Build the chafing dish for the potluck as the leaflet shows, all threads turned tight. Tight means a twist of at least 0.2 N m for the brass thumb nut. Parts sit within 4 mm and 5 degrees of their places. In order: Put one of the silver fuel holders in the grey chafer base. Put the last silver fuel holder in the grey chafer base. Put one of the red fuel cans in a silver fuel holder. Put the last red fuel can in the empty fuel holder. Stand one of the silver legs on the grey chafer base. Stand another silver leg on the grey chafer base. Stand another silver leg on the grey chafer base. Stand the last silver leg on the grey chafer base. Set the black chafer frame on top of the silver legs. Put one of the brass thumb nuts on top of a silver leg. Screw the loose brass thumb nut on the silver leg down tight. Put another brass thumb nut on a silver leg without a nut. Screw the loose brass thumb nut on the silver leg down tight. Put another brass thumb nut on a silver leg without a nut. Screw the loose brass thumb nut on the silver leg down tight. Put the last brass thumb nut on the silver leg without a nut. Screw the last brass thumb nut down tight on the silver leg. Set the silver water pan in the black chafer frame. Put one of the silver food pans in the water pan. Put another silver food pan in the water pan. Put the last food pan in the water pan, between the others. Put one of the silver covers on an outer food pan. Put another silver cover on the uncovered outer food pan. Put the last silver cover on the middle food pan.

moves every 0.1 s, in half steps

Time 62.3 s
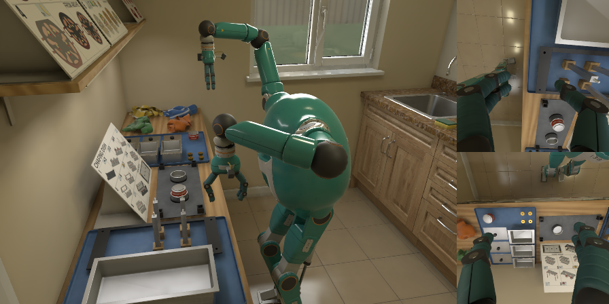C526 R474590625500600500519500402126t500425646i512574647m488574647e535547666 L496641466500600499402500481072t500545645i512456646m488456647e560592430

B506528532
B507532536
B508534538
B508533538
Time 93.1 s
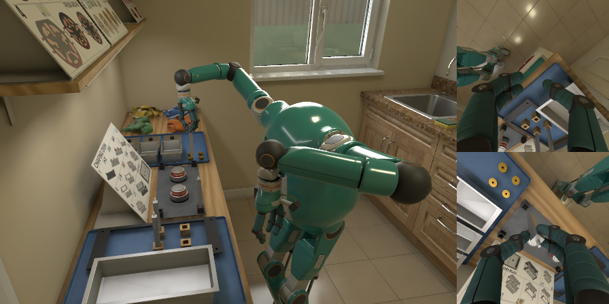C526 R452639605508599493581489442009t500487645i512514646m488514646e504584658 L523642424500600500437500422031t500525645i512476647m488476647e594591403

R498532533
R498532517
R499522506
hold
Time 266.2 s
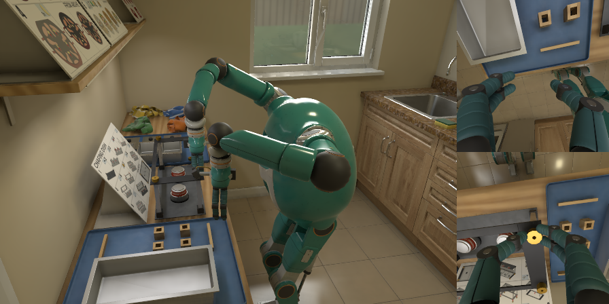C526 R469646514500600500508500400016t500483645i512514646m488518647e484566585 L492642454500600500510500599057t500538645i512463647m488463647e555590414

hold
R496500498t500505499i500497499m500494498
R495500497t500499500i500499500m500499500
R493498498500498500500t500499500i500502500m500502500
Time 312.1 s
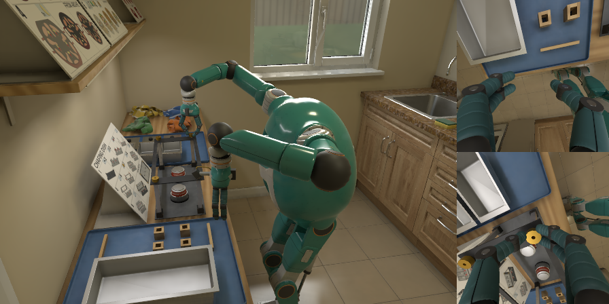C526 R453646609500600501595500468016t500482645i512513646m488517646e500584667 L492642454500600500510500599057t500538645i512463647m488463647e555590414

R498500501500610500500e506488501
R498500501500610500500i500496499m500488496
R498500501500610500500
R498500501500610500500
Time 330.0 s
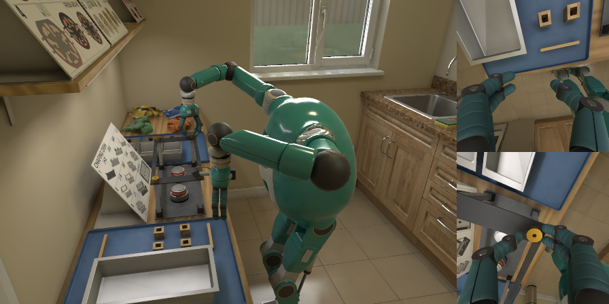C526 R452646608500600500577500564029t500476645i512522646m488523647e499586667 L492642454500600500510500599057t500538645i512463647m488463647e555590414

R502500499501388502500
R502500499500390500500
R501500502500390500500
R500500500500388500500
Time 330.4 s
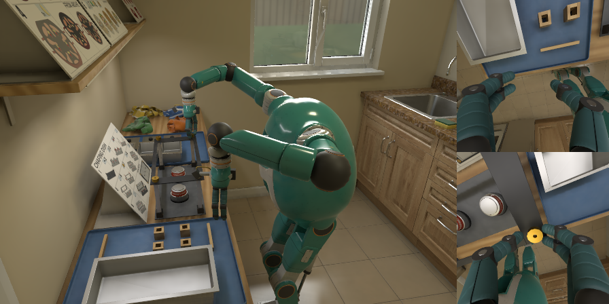C526 R453646608500600500505500600029t500476645i512522646m488523647e499586667 L492642454500600500510500599057t500538645i512463647m488463647e555590414

R503500500500388500500e501500502
R503500500500390500500
R501500502498390501500
R500500500498388501500
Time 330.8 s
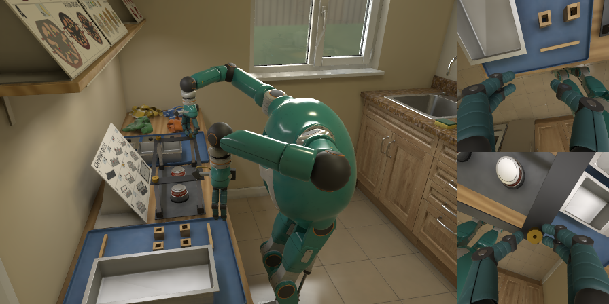C526 R453646608500600499429501571029t500476645i512523646m488523647e499587667 L492642454500600500510500599057t500538645i512463647m488463647e555590414

R501500502501388502500e500500500
R501500502501388502500
R498500501500388500500
R498500501500388500500
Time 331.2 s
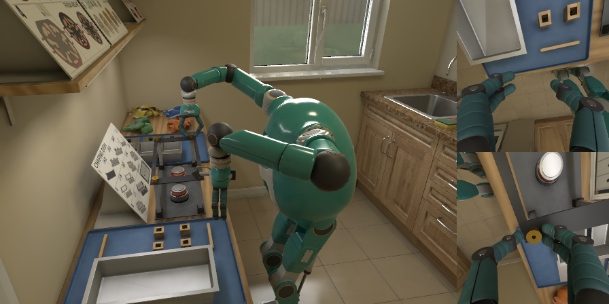C526 R453646608500600500400500494029t500476645i512523646m488523647e499588667 L492642454500600500510500599057t500538645i512463647m488463647e555590414

R498500501500390500500
R501500502500396500500e500502500
R500500500500434500500
R500500500
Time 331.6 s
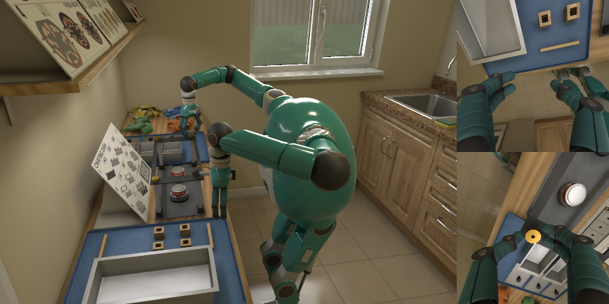C526 R453646608500600500427500432029t500476645i512523646m488523647e499589668 L492642454499600500510500599057t500538645i512463647m488463647e556589414

hold
hold
Rt500504500i500497500m500496500
R500498503t500505500i500496500m500495500
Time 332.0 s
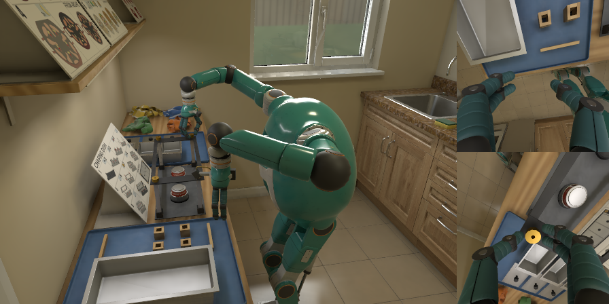C526 R453646609501600500428500431027t500478645i512522646m488521647e499589668 L492642454500600500510500599057t500538645i512463647m488463647e555590414

R500500503500502500500t500505500m500495500
Rt500505500i500496500m500495500
R500500500500502500500t500501500i500496500m500495500
R500500500500510500500t500499500m500495500
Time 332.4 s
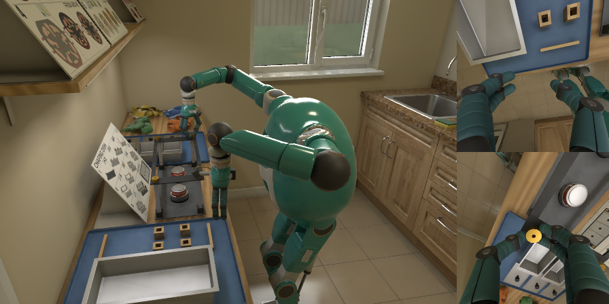C526 R453646609501600500426500433020t500481646i512518646m488517647e499589668 L492642454500600500510500599057t500538645i512463647m488463647e555590414

R500500500500546500500t500506498m500496498
R502500499500584500500t500518493i500490496m500488495
R502500499500604500500t500529486i500482492m500481491
R502500499500610500500t500530484i500479491m500477490e502492499
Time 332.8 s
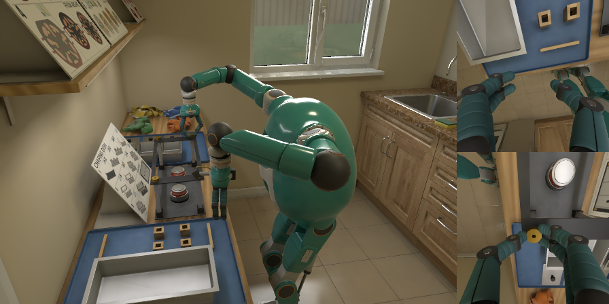C526 R453646609500600500401500489015t500483645i512516646m488516646e499589668 L492642454500600500510500599057t500538645i512463647m488463647e555590414

R500500497500610500500t500529484i500479491m500477489
R499498496500610500500m500476489
R499498496499612498500t500528485e500492497
R499498496499612498500
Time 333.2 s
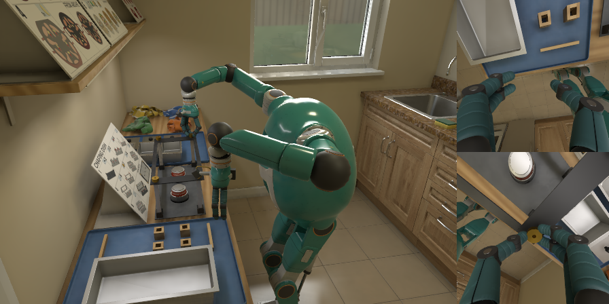C526 R453646608500600500425500566015t500484645i512516646m488516646e499588667 L492642454500600500510501599057t500538645i512463647m488463647e555590414

R499498496500612500500
R499500496500610500500
R499500496500612500500e500490497
R499498496499612498500
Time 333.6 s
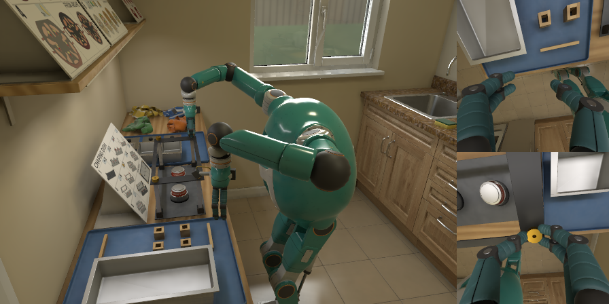C526 R453647608500600500499500600015t500484645i512516646m488516646e499586667 L492642454500600500510500599057t500538645i512463647m488463647e555590414

R497498497499612498500
R497498497498612501500
R497498497498610501500
R497498497500610500500e499492496
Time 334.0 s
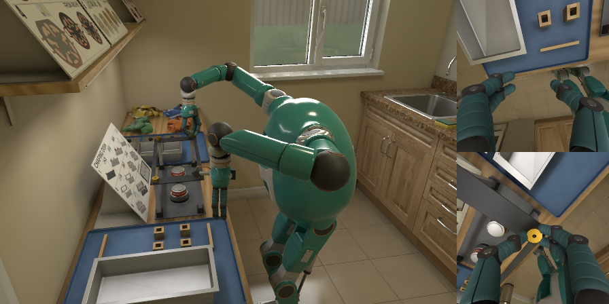C526 R452646608500600500573500568015t500484645i512516646m488516646e499586667 L492642454500600500510501599057t500538645i512463647m488463647e555590414

R496500498499612498500
R496498498498612501500
R496498498498612501500i500478490e502488496
R496498498500610500500
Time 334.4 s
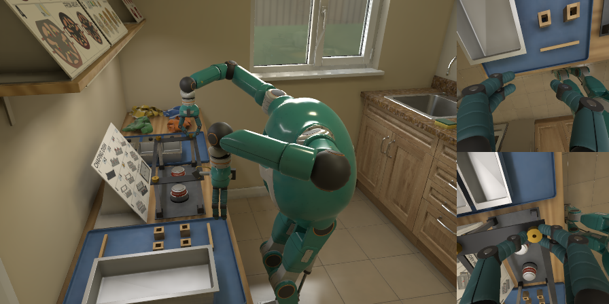C526 R452646609500600501600500491015t500484645i512516646m488516646e499584666 L492642454500600500510501599057t500538645i512463647m488463647e555590414

R497498500500610500500
R499500498498612501500
R499498498498612501500
R499498498500612500500
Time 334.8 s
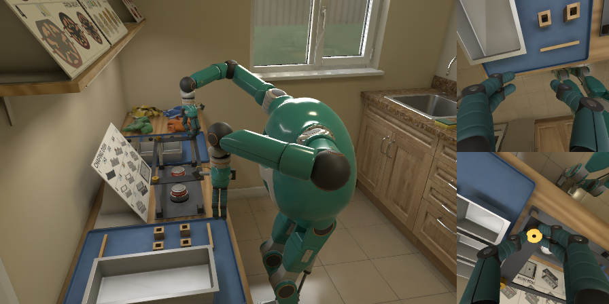C526 R452647609500600500560500420015t500484645i512516646m488515646e500583666 L492642454500600500510500599057t500538645i512463647m488463647e555590414

R499498498500610500500e503488497
R499498498500610500500
R500498500500612500500
R499498498500604500500
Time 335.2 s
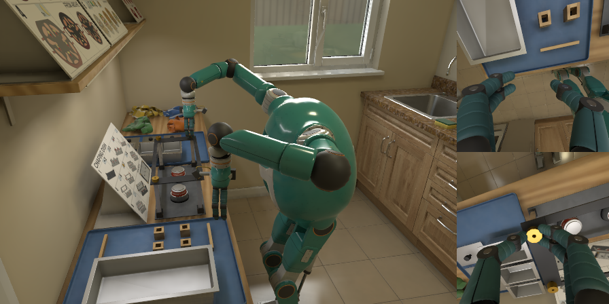C526 R453647609501600500482501402015t500484645i512516646m488515646e500581666 L492642454500600500510500599057t500538645i512463647m488463647e555590414

R499498498500564500500
R499498498498524501500
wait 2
R499498496t500521490i500483493m500482492
R499498496500498500500t500508497i500494498m500494498
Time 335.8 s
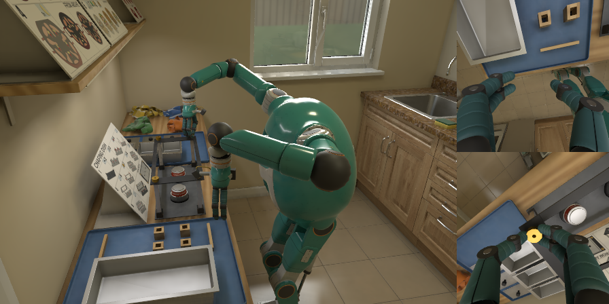C526 R453647609500600500463500407015t500484645i512516646m488515646e501581666 L492642454500600500510500599057t500538645i512463647m488463647e555590414

R499498496500496500500t500499500i500501500m500501500
R499500496500488500500t500498500i500502500m500502500
R499500498501452502500t500498499i500504500m500504500
R499500498501414502500t500498499i500505500m500505500e499498498
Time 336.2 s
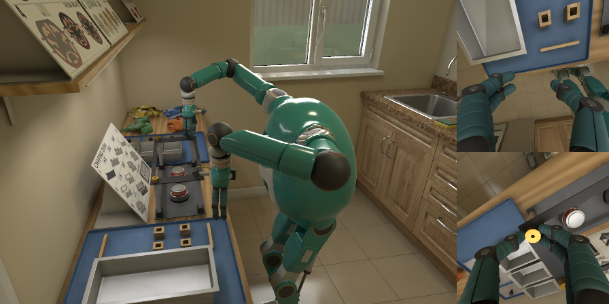C526 R453646609500600500478500402021t500479645i512518646m488517646e500582666 L492642454500600500510500599057t500538645i512463647m488463647e555590414

R497500500500394500500t500497499m500506500
R497500500500390500500t500497500
R500500500500390500500i500502501
R500500500501390502500
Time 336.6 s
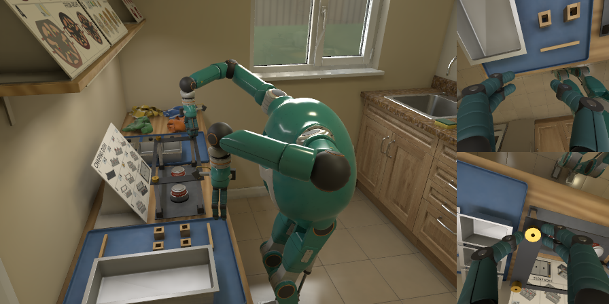C526 R452646609500600500556500417029t500476645i512522646m488523646e500583666 L492642454500600500510500599057t500538645i512463647m488463647e555590414

R499500498501388502500e500500500
R499500498500388500500
R499500498500388500500
R502502499500390500500
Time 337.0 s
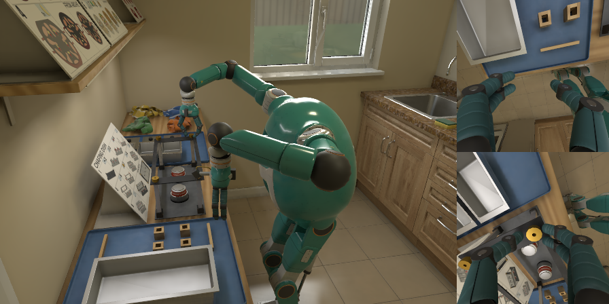C526 R452647608500600500599500485030t500476645i512523647m488523646e499584666 L492642454500600500510500599057t500538645i512463647m488463647e555590414

R502500499501388502500
R500500500501388502500
R500500500500388500500e500498500
R502500499500390500500
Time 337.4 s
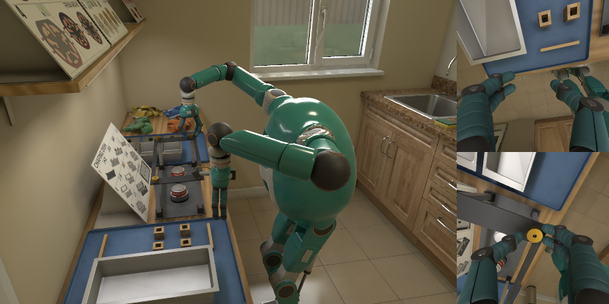C526 R452647608500600500577500564030t500476645i512523647m488523646e499585666 L492642454500600500510500599057t500538645i512463647m488463647e555590414

R502498499498390501500
R502498499498388501500
R501500502501388502500
R501502502501388502500
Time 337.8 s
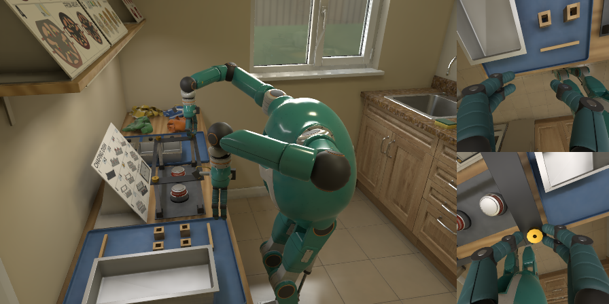C526 R453646608500600500505500600030t500476645i512523647m488523646e499586667 L492642454500600500510500599057t500538645i512463647m488463647e555590414

R502500499500388500500e500502500
R502500499500390500500
R500500500500390500500
R501502502500388500500
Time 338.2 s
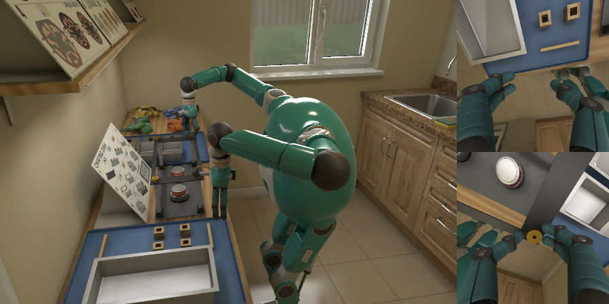C526 R453647608500600500429500571030t500476645i512523647m488523646e499588667 L492642454500600500510500599057t500538645i512463647m488463647e555590414

R501498502498388501500e501502502
R501500502501390502500
R500500500501390502500
R500500500500388500500
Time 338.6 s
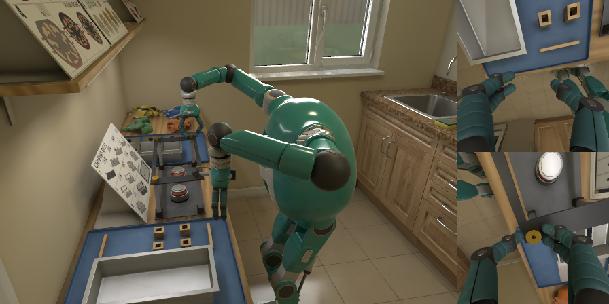C526 R453646608500600500400500495030t500476645i512523647m488523646e499589667 L492642454500600500510500599057t500538645i512463647m488463647e555590414

R500500503500388500500e500500500
R500500503500396500500
R498500501500434500500
R500500500500476500500
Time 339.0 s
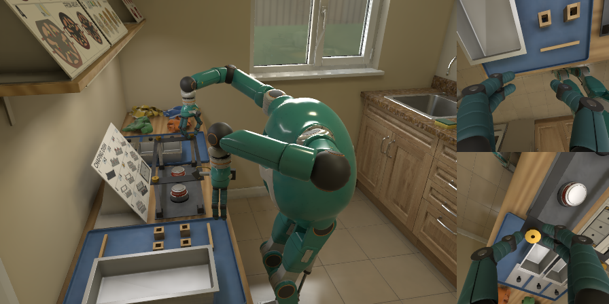C526 R453646609501600500427500432030t500476645i512523647m488523646e499589668 L492642454500600500510500599057t500538645i512463647m488463647e555590414

hold
R500500500
Rt500503501i500495500m500496500
R500500503t500504501m500495500
R500500503500502500500i500494500
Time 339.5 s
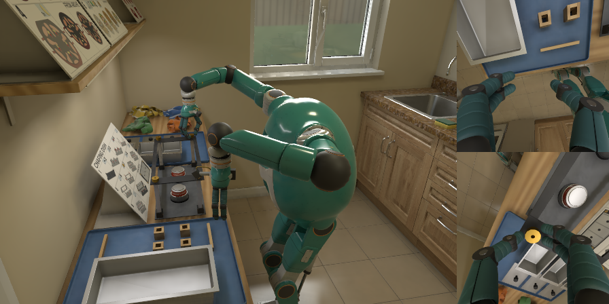C526 R453646609501600500428500431025t500478646i512520647m488521647e499590668 L492642454500600500510500599057t500538645i512463647m488463647e555590414

Rt500505500i500494500m500495500
R500500500500502500500t500506500i500494500m500495500
R500500500500502500500t500501499i500499499m500495500
R500500500500510500500i500500499m500498500
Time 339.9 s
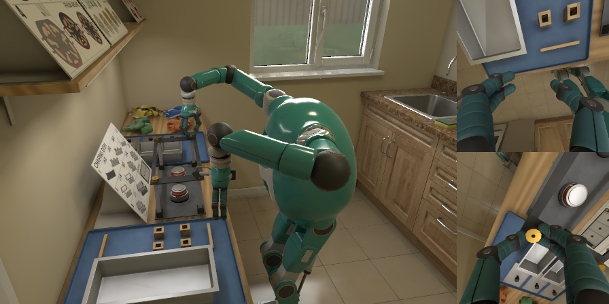C526 R453646609501600500427500432019t500481646i512517648m488516647e499589668 L492642454500600500510500599057t500538645i512463647m488463647e555590414

R502500499500546500500t500513495i500490496m500492497
R503500500500586500500t500524490i500481493m500485494
R502500499500608500500t500524490m500484493
R503500497500614500500t500522490m500484493e502492499
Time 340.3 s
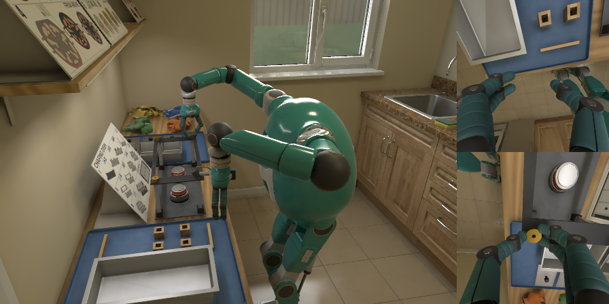C526 R453646609500600500402500480015t500483645i512515647m488516647e499589668 L492642454500600500510500599057t500538645i512463647m488463647e555590414

R502500496499614498500t500522489i500481492m500482492
R500500497499614498500t500525488i500479491m500480491
R500500497499614498500t500527485i500476489m500478489e500492497
R501500494500616500500t500529485m500477489
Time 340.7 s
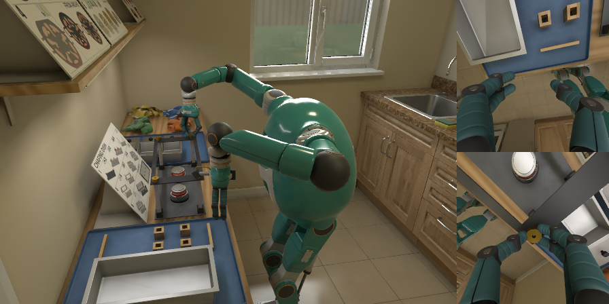C526 R453647608500600500421500561015t500483645i512515647m488516646e499588668 L492642454500600500510500599057t500538645i512463647m488463647e555590414

R501500494500616500500
R499498496499614498500t500528485i500475489
R499498496499614498500e499492496
R498500494499614498500
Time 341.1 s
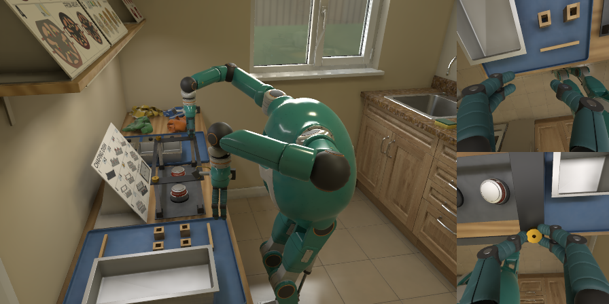C526 R453647608500600500495500600015t500484645i512516647m488516646e499587667 L492642454500600500510500599057t500538645i512463647m488463647e555590414

R496500495500614500500
R496500495500616500500e499490496
R496500495498614501500
R497498497497614500500
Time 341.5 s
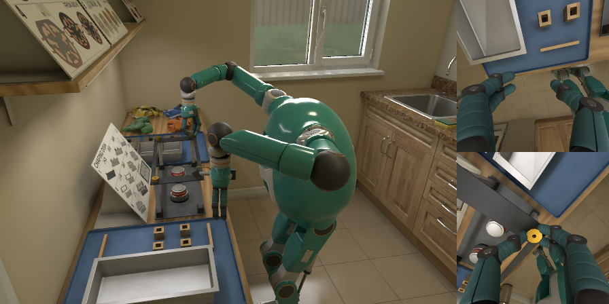C526 R453647608500600501573500569015t500484645i512516647m488516646e499585666 L492642454500600500510500599057t500538645i512463647m488463647e555590414

R497498497497610500500
R496500498500604500500
R496500498500596500500e500492497
R496498498498586501500
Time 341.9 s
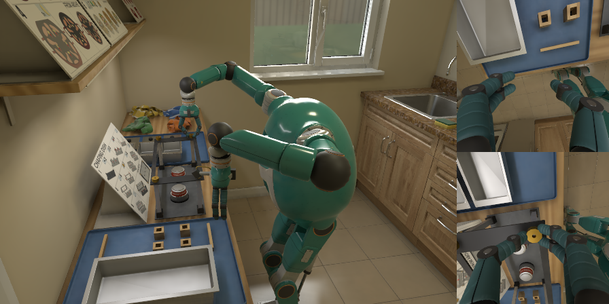C526 R452647608500600501600500498015t500484645i512516647m488515646e499584666 L492642454500600500510500599057t500538645i512463647m488463647e555590414

R496498498498576501500
R496500498498568501500
R496500498500562500500
R497498500500556500500
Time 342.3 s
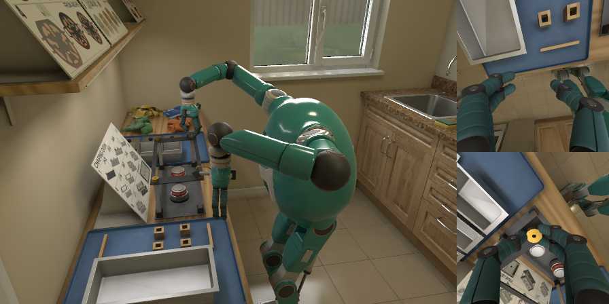C526 R452647609501600501585500448015t500484645i512516647m488515646e499584666 L492642454500600500510500599057t500538645i512463647m488463647e555590414

R496498498498550501500
R496500498500544503500e503490497
R497498500500540503500
R496498498500538500500
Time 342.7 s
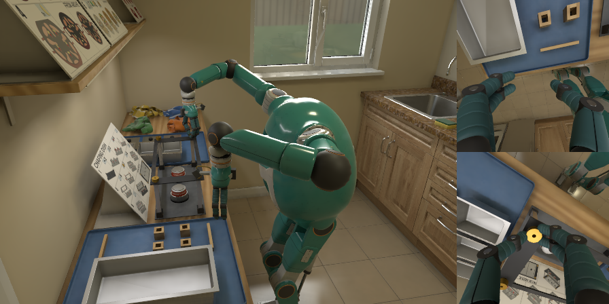C526 R452647609500600500563500422015t500484645i512515647m488515646e500582666 L492642454499600500510501599057t500538645i512463647m488463647e556589414

R496500498500528500500
R496498498498518501500
R496498498500512503500
R496498498501512502500
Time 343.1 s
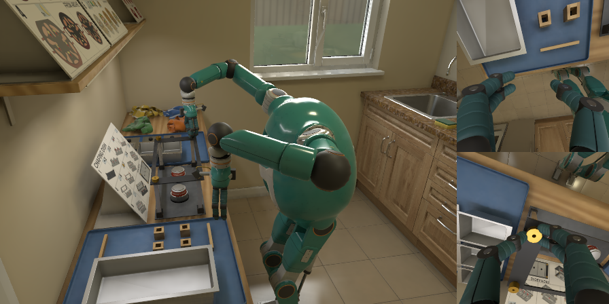C526 R453647609500600500550500413014t500484645i512515647m488515646e500582666 L492642454500600500510500599057t500538645i512463647m488463647e555590414

R496498498500512500500
R496498498498512501500
R496498498500512503500
R496498498501512502500
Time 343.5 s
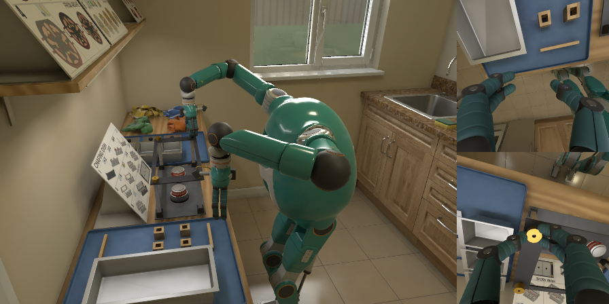C526 R453647609500600500542500409014t500484645i512515647m488515646e500582666 L492642454500600500510500599057t500538645i512463647m488463647e555590414

R496498498500512500500
R496498498500512500500
R496498498498512501500
R496498498500512503500
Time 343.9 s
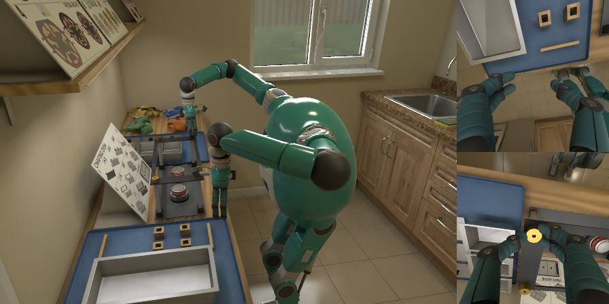C526 R453647609501600500534500406014t500484645i512515647m488515646e500582666 L492642454500600500510500599057t500538645i512463647m488463647e555590414

R496498498501512502500
R496498498500512500500
R496498498498514501500
R496498498500514503500
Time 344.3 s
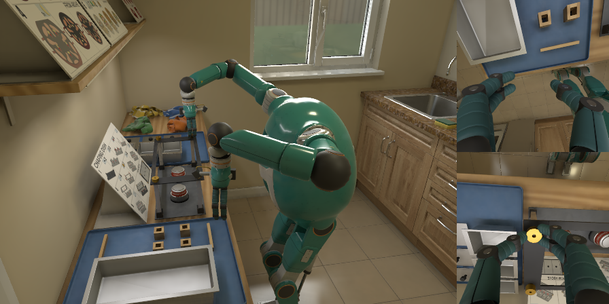C526 R453647609501600500525500403014t500484645i512515647m488515646e500582666 L492642454500600500510500599057t500538645i512463647m488463647e555590414

R496498498501512502500
R496498498500512500500
R496498498500512500500
R496498498500512503500
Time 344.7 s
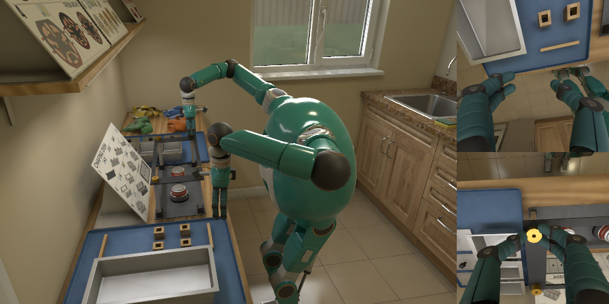C526 R453647609501600500516500401014t500484645i512515647m488515646e500582666 L492642454500600500510500599057t500538645i512463647m488463647e555590414

R496498498500512503500
R497498500500514500500
R497498500500514500500
R496498498500512500500
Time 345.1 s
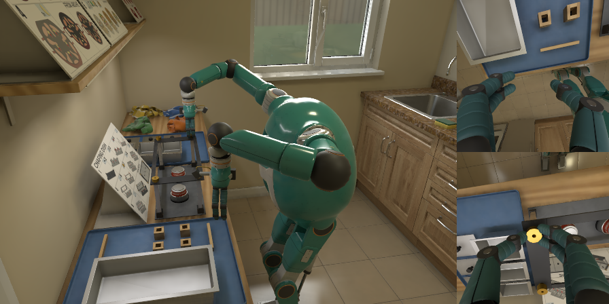C526 R453647609501600500507500400014t500484645i512515647m488515646e500582666 L492642454500600500510500599057t500538645i512463647m488463647e555590414

R496498498500512503500
R497498500500512503500
R500500500500500500500
hold
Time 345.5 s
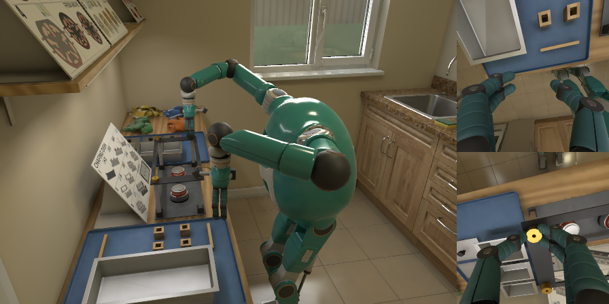C526 R453647609501600500502500400014t500484645i512515647m488515646e500582666 L492642454500600500510500599057t500538645i512463647m488463647e555590414

R499500498
hold
hold
R499500498500502500500
R497498500501512502500
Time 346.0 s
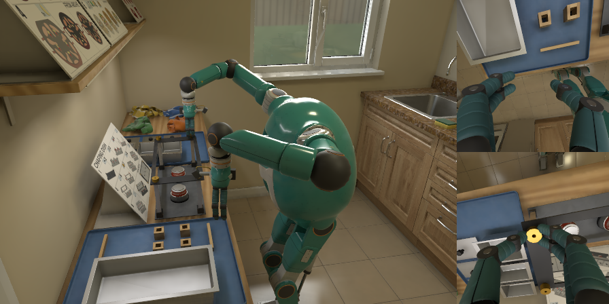C526 R453647609501600500502500400014t500484645i512515647m488515646e500582666 L492642454500600500510500599057t500538645i512463647m488463647e555590414

R496498498501522502500
R496498498500526503500
R496498498498528501500
R496498498500528500500
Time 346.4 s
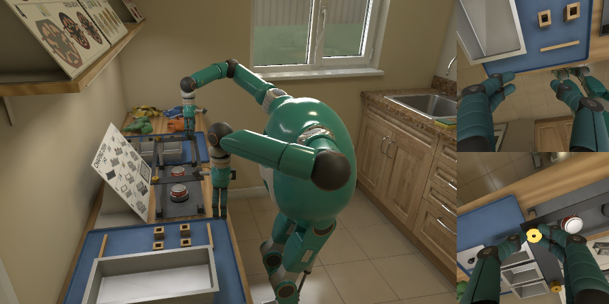C526 R453647609501600500483500401014t500484645i512515647m488514646e500582666 L492642454500600500510500599057t500538645i512463647m488463647e555590414

R496498498500526500500
R496498498501518502500
hold
hold
